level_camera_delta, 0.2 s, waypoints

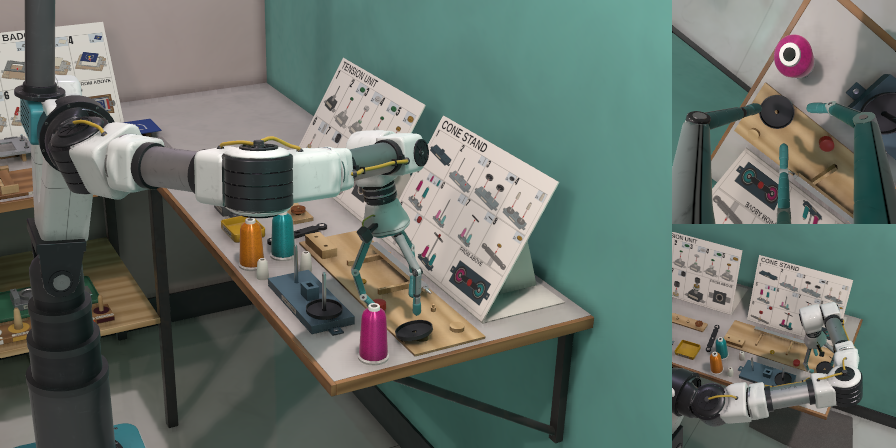R 120 966 1774, 20 98 -9, -52 18 84, 79, tips 0 -46 199, 40 23 199, -40 23 199. Base. Camera 1037, 0 41 91, 100 0 0

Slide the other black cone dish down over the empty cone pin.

R514516494499500497501t500500500i500500500m500500500 B500500500
